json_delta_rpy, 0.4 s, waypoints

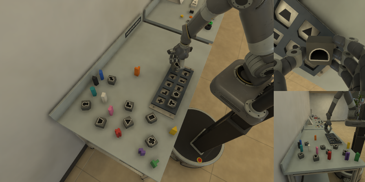R 434 71 112, 0 0 -100, 87 -49 0, 49, tips 0 -36 175, 30 35 178, 0 36 178, -30 35 178. Base. Camera 64 776 927, 39 -35 -85, -63 -78 3

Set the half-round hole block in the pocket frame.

{"arm": {"position": {"x": -55.4, "y": -61.0, "z": -10.1}, "rotation": {"roll": -0.4, "pitch": 0.5, "yaw": -32.8}, "grip": 0.22, "thumb": {"thumb_x": 0.0, "thumb_y": 16.7, "thumb_z": -4.0}, "index": {"index_x": 0.0, "index_y": -9.4, "index_z": -1.9}, "middle": {"middle_x": 0.0, "middle_y": -10.3, "middle_z": -1.9}, "ring": {"ring_x": 0.0, "ring_y": -9.1, "ring_z": -1.8}}}
